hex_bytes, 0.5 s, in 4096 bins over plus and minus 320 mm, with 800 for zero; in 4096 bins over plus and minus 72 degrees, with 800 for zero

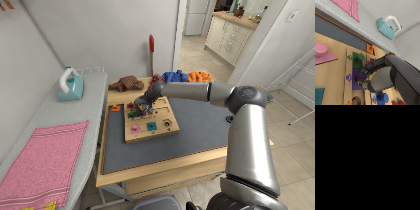R -90 482 407, -3 100 -2, -90 -2 43, 14, tips 12 25 105, 20 52 106, 5 51 105, -9 36 47. Base. Head -12 47. Camera 1402, 0 73 68, 100 0 0

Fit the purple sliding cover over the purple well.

80080080080080080095B7F979C80180586380180085B8068007F981A800800800800800
